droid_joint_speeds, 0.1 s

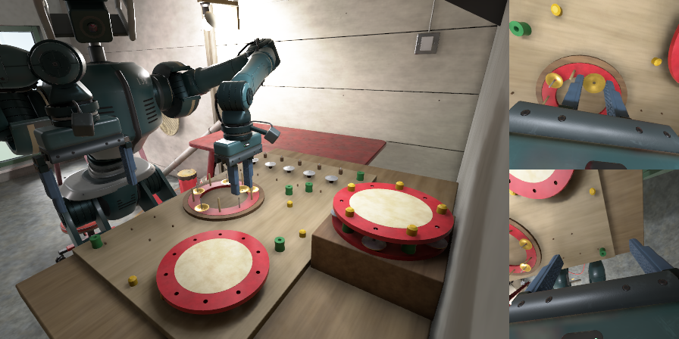R joints 121 52 -105 119 -69 90 -115, 374 -198 163, 0 0 -100, 0 -100 0, 110. L joints 110 25 -111 98 -74 76 -112, 455 77 80, 1 0 -100, 0 -100 0, 35. Torso joints 270. Base. Camera 869 -348 376, -60 69 -40, 77 64 -5

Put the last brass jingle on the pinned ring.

[0.00, 0.00, 0.00, 0.00, 0.00, 0.00, 0.00, 0.00, 0.00, -0.03, 0.01, 0.00, 0.00, 0.00, 0.03, 0.77, 0.000, 0.000, 0.000, 0.00]
